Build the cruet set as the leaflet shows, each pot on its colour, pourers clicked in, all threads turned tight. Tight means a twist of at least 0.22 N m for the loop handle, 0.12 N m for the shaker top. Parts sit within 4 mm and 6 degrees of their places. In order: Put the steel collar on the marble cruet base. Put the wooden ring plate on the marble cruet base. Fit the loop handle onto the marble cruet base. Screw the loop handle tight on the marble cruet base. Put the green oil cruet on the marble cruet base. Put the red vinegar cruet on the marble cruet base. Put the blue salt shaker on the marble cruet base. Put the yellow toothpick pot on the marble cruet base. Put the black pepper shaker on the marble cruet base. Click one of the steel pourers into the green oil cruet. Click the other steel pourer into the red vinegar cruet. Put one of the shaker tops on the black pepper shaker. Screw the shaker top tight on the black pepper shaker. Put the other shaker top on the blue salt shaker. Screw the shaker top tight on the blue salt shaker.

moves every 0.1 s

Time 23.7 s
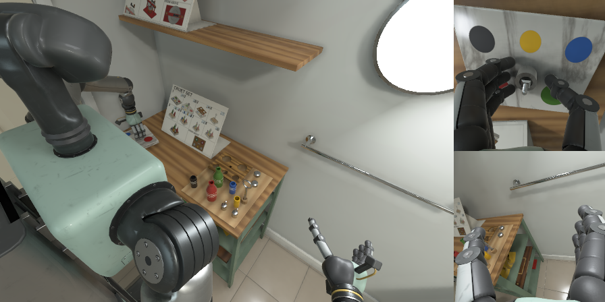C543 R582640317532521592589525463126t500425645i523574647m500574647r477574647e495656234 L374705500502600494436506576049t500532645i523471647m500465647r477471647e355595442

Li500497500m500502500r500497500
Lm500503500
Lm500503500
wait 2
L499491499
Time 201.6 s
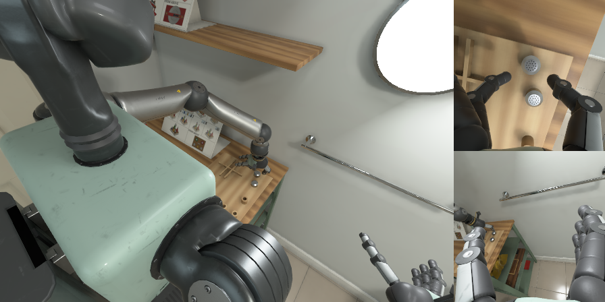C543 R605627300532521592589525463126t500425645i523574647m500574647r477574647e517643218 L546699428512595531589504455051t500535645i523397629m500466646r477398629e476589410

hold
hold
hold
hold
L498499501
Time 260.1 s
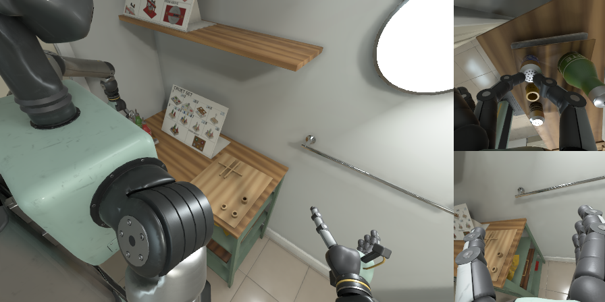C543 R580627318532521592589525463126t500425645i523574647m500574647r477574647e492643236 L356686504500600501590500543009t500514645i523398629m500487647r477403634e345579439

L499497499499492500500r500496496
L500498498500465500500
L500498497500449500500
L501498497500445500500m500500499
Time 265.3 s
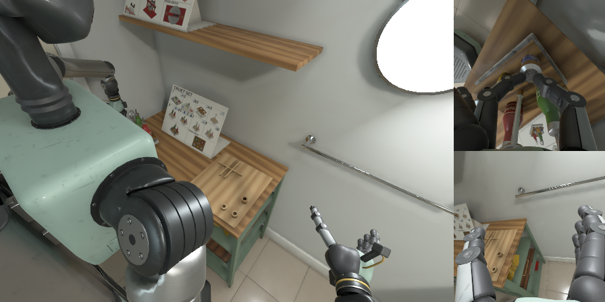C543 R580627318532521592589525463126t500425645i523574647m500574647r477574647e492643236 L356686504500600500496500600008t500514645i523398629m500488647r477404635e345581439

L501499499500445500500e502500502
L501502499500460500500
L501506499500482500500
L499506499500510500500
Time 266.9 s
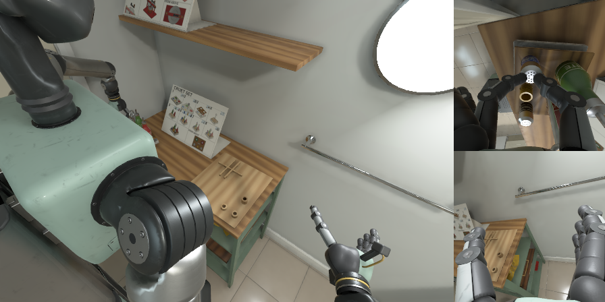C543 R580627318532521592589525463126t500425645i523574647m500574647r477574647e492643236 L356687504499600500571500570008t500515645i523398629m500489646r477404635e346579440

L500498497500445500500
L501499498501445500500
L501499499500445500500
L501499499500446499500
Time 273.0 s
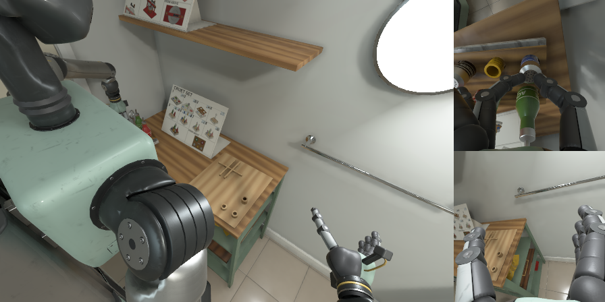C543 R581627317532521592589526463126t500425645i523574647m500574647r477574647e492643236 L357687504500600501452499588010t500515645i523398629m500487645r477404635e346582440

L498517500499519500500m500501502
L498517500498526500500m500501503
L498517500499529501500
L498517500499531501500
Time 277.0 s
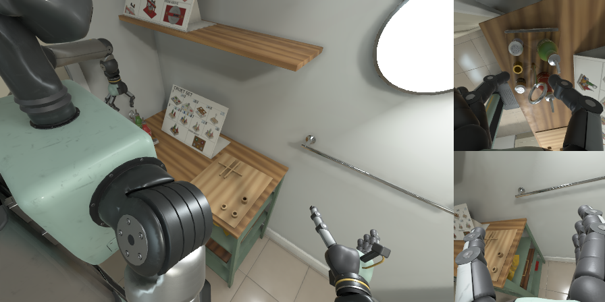C543 R580627318532521592589525463126t500425645i523574647m500574647r477574647e492643236 L366661507500600504587498549057t500538645i523398629m500463647r477404635e343573438

L539483494514524506500
L542480483519522506500
L546482477523519505500
L551485474526517504500
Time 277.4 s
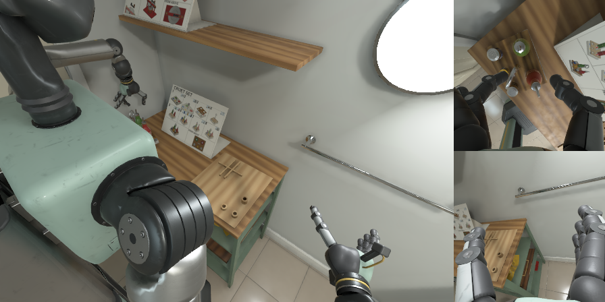C543 R580627318532521592589525463126t500425645i523574647m500574647r477574647e492643236 L385654504495595531598500518060t500539645i523398629m500462647r477404635e337574433

L556488472530516502500
L558488472531514500500
L553487473528511499500e516497511
L545487476523508499500
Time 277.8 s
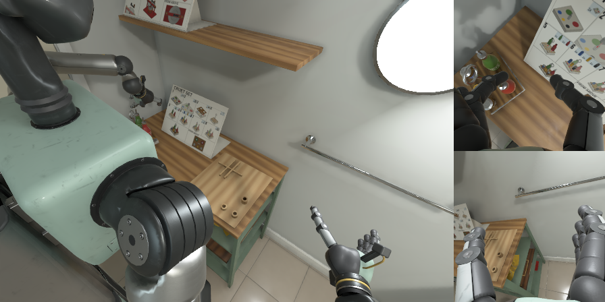C543 R580627318532521592589525463126t500425645i523574647m500574647r477574647e492643236 L410648494502573568600500497060t500539645i523398629m500462647r477404635e338574435

L533488482513504499500
L520493488504502499500
L508495495
hold
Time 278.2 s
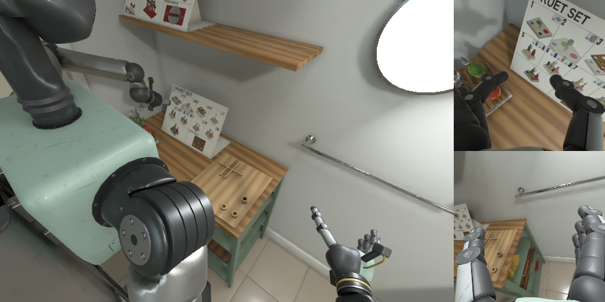C543 R580627318532521592589525463126t500425645i523574647m500574647r477574647e492643236 L421645489505564576600500493060t500539645i523398629m500462647r477404635e347572441

hold
hold
hold
hold
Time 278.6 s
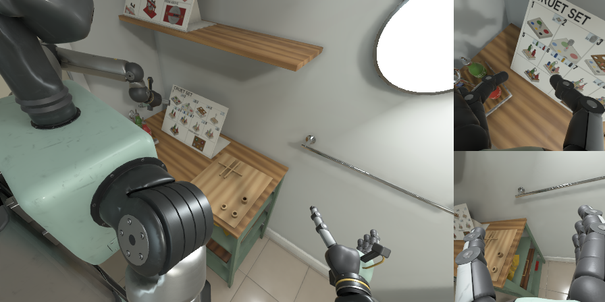C543 R580627318532521592589525463126t500425645i523574647m500574647r477574647e492643236 L420644489505565576600500493060t500539645i523398629m500462647r477404635e347572441

hold
hold
hold
hold
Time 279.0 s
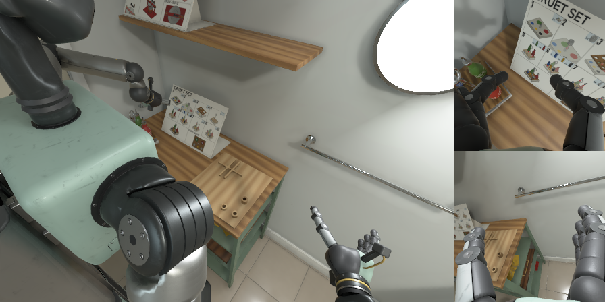C543 R580627318532521592589525463126t500425645i523574647m500574647r477574647e492643236 L420644489505565576600500493060t500539645i523398629m500462647r477404635e347572441

hold
hold
hold
hold
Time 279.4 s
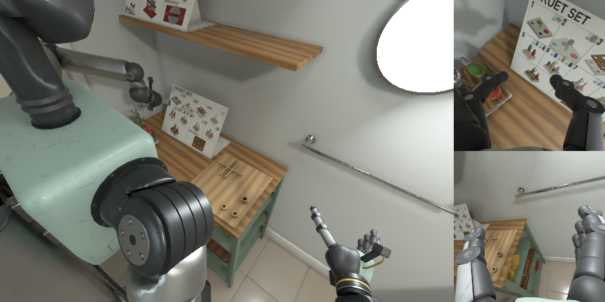C543 R580627318532521592589525463126t500425645i523574647m500574647r477574647e492643236 L420644489505565576600500493060t500539645i523398629m500462647r477404635e347572441

done
